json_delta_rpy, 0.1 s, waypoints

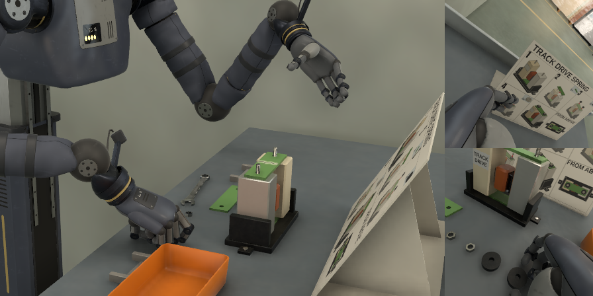R 429 -206 1, -11 33 -94, 95 32 1, 23, tips 16 20 107, 16 74 108, 6 44 73, -10 40 65, -22 39 58. L 577 125 264, 27 -90 -33, -81 -40 44, 96, tips 15 12 123, 21 -106 124, 4 -106 125, -13 -107 122, -28 -104 102. Base. Camera 1103 -1195 585, -46 83 -32, 87 50 3

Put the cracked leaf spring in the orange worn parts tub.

{"right": {"position": {"x": 0.0, "y": 0.0, "z": 40.0}, "rotation": {"roll": -0.4, "pitch": 0.2, "yaw": 0.0}, "grip": 0.25, "thumb": {"thumb_x": 0.5, "thumb_y": 0.2, "thumb_z": 0.0}, "index": {"index_x": -0.1, "index_y": 0.1, "index_z": -0.1}, "middle": {"middle_x": 0.0, "middle_y": -0.2, "middle_z": 0.8}, "ring": {"ring_x": 0.0, "ring_y": 0.2, "ring_z": 0.5}, "little": {"little_x": 0.5, "little_y": 0.1, "little_z": 1.0}}, "left": {"position": {"x": 0.7, "y": 0.0, "z": 0.2}}, "base": {"forward": 0.1, "left": 0.0, "turn_left": 0.0}}
